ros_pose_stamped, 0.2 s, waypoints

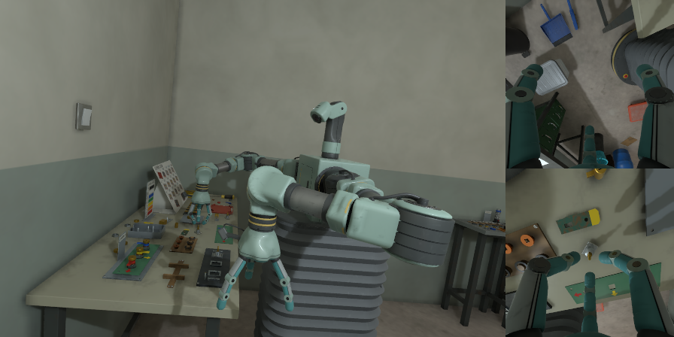R 505 -324 63, 0 0 -100, -75 -66 0, 34, tips 0 -25 146, 21 12 146, -21 13 147. L 301 422 150, 0 0 -100, 7 -100 0, 142, tips 0 82 147, 71 -41 147, -71 -41 147. Base. Camera 380 1004 488, -8 -99 -11, -99 7 11
right_pose: {position: {x: 0.5053, y: -0.3242, z: 0.0627}, orientation: {x: -0.911, y: 0.412, z: 0.001, w: 0.002}}
right_gripper: {position: 0.0336}
right_thumb: {thumb_x: 0.0000, thumb_y: -0.0251, thumb_z: 0.1465}
right_index: {index_x: 0.0215, index_y: 0.0120, index_z: 0.1462}
right_middle: {middle_x: -0.0212, middle_y: 0.0127, middle_z: 0.1466}
left_pose: {position: {x: 0.3012, y: 0.4221, z: 0.1501}, orientation: {x: 0.999, y: 0.036, z: 0.001, w: 0.002}}
left_gripper: {position: 0.1421}
left_thumb: {thumb_x: 0.0000, thumb_y: 0.0820, thumb_z: 0.1466}
left_index: {index_x: 0.0711, index_y: -0.0411, index_z: 0.1465}
left_middle: {middle_x: -0.0711, middle_y: -0.0410, middle_z: 0.1465}
base: {forward: 0.0000, left: 0.0000, turn_left: 0.000}

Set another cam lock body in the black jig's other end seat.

right_pose: {position: {x: 0.5060, y: -0.3249, z: 0.0444}, orientation: {x: -0.911, y: 0.412, z: -0.001, w: -0.002}}
right_gripper: {position: 0.0338}
right_thumb: {thumb_x: 0.0000, thumb_y: -0.0252, thumb_z: 0.1464}
right_index: {index_x: 0.0215, index_y: 0.0122, index_z: 0.1461}
right_middle: {middle_x: -0.0212, middle_y: 0.0128, middle_z: 0.1465}
left_pose: {position: {x: 0.3012, y: 0.4220, z: 0.1500}, orientation: {x: 0.999, y: 0.036, z: 0.001, w: 0.002}}
